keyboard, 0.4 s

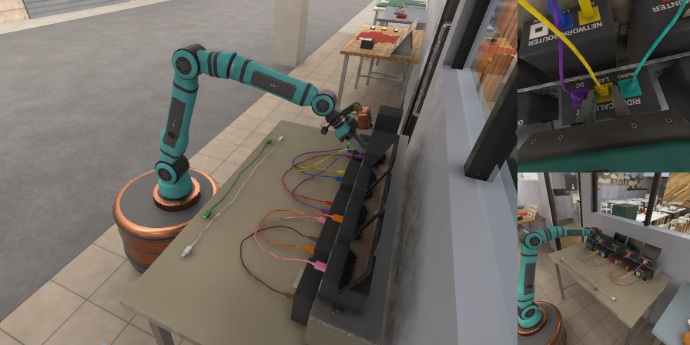R 398 612 989, 68 67 -31, 41 0 91, 27. Camera 783, 1 60 80, 100 -1 0

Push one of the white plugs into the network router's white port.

> a43 r28 w20 q2
